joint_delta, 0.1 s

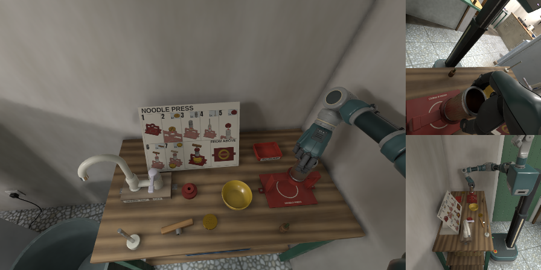R joints 60 61 -64 68 106 -108 -129, 456 -390 1004, 0 1 -100, -72 70 1, 59, tips 15 9 124, 24 84 125, 6 84 125, -10 40 66, -22 39 59. Torso joints 823. Base. Camera 132 -12 1543, 66 -5 -75, -7 -100 0

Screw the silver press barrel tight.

R546478433512445451367491t500505500i500495500m500495500r500500500l500500500 B500500500
